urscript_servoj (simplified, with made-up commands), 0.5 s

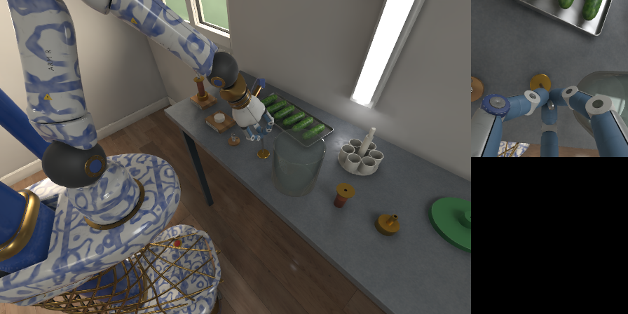R joints 129 -22 127 125 47 24 48, 516 34 105, 40 3 -92, 8 -100 0, 2, tips 0 -9 145, 7 4 145, -8 4 144. Torso joints 519. Base. Camera 293 -421 572, 18 64 -75, 93 -37 -9
servoj([2.2568, -0.3755, 2.2139, 2.1833, 0.8221, 0.4189, 0.8371])
rq_move(252)
set_thumb([0.000, -0.009, 0.145])
set_index([0.007, 0.004, 0.145])
set_middle([-0.008, 0.004, 0.144])
set_torso([0.519])
set_base([0.000, 0.000, 0.0000])

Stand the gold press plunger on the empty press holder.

servoj([2.1229, -0.3374, 2.0645, 2.1479, 0.6944, 0.4986, 0.9583])
rq_move(255)
set_thumb([0.000, -0.002, 0.141])
set_index([-0.002, -0.001, 0.139])
set_middle([0.003, -0.002, 0.138])
set_base([0.000, 0.000, 0.0001])
